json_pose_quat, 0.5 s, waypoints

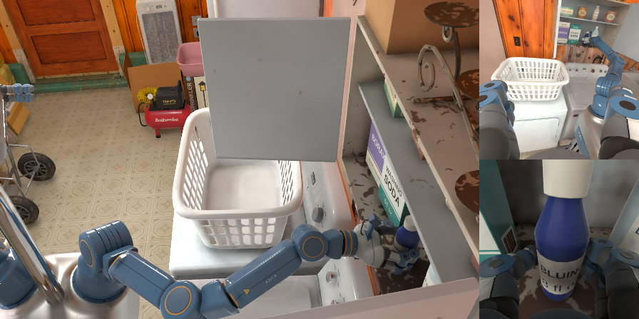R -117 -907 464, 2 -98 -18, -100 -2 0, 43, tips 0 -32 115, 15 34 117, -15 33 117. L 404 102 583, -19 -97 -17, -97 16 18, 115, tips 0 72 116, 15 -71 117, -15 -71 117. Camera -751 -571 1332, 74 2 -67, -4 -100 -7
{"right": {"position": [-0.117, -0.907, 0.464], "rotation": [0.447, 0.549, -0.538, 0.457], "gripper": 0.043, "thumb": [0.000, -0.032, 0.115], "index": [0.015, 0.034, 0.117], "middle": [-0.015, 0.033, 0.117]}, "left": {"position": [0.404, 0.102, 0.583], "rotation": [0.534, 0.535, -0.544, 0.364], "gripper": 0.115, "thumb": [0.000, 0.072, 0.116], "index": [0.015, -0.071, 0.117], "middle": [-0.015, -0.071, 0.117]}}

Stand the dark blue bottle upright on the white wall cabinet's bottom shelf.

{"right": {"position": [-0.117, -0.907, 0.463], "rotation": [0.448, 0.549, -0.538, 0.457], "gripper": 0.062, "thumb": [0.000, -0.045, 0.116], "index": [0.015, 0.045, 0.117], "middle": [-0.015, 0.045, 0.118]}}
